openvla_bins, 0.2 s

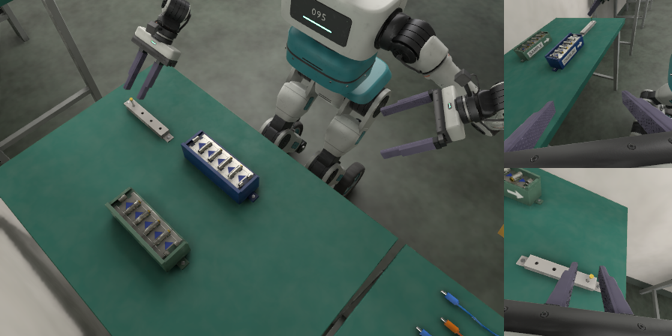R -340 -225 1130, -53 79 32, -80 -59 14, 40. L 334 -90 965, -78 22 58, 19 -81 56, 128. Base. Camera 1790, -1 -52 -86

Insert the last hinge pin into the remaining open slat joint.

119 127 138 111 160 140 80 128 128 128 128 128 128 255 128 128 128
